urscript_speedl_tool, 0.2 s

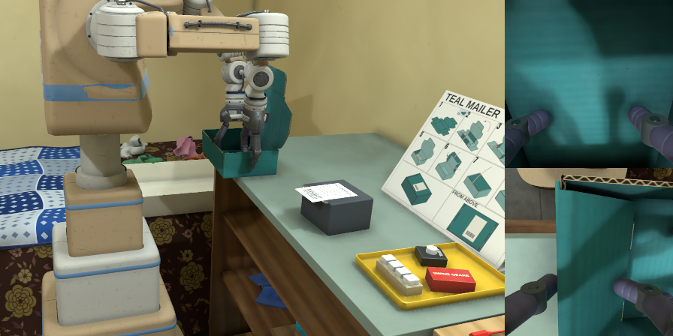R 16 469 1382, -5 99 15, -33 -16 93, 44, tips 0 -32 146, 0 29 146. L -19 497 1479, 6 98 -20, 95 1 32, 65, tips 0 41 146, 0 -40 147. Base. Camera 1336, 2 34 94, 100 -5 0

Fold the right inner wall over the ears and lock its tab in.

speedl(in_tool([0.000, -0.008, 0.024, 0.42, -0.01, 0.00]), a=5) # right
rq_move(225) # right
set_thumb([0.000, 0.033, -0.012]) # right
set_index([0.000, -0.047, -0.012]) # right
speedl(in_tool([-0.002, 0.000, 0.000, 0.00, 0.00, 0.00]), a=5) # left
rq_move(119) # left
set_thumb([0.000, 0.000, 0.000]) # left
set_index([0.000, 0.000, 0.000]) # left
set_base([0.000, 0.000, 0.00])
